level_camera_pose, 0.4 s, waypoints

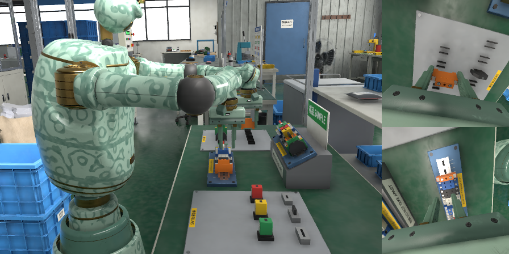R 109 335 1029, 1 100 0, -100 1 8, 29. L 230 354 1346, 1 100 1, -100 1 8, 55. Base. Camera 427, -1 26 97, 100 3 0
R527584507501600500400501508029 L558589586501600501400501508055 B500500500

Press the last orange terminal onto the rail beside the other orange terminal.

R532587469500600500400500508029 L544585550500600500400500508045
